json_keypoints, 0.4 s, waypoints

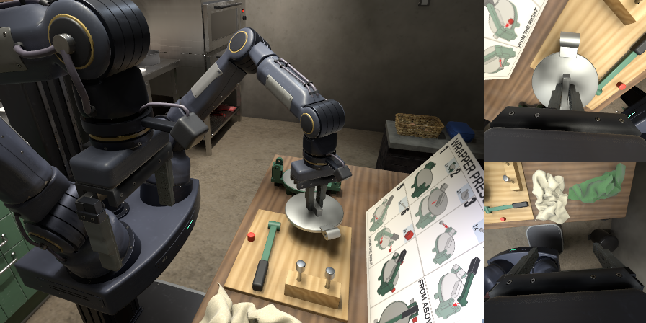R 326 -300 297, 0 0 -100, 0 -100 0, 110. L 516 75 98, 3 7 -100, -84 -54 -6, 14. Base. Camera 544 -548 562, -28 82 -50, 95 31 -1
{"right": {"points": [326.2, -300.4, 417.2, 325.9, -235.3, 297.3, 326.0, -365.3, 297.2]}, "left": {"points": [512.4, 67.2, 217.6, 501.7, 65.9, 96.9, 529.9, 84.1, 98.9]}, "base": [0.0, 0.0, 0.000]}

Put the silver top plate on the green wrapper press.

{"right": {"points": [326.1, -300.3, 417.2, 325.9, -235.4, 297.2, 325.9, -365.4, 297.3]}, "left": {"points": [494.2, 119.1, 236.3, 492.0, 124.3, 116.0, 501.9, 141.5, 118.3]}}
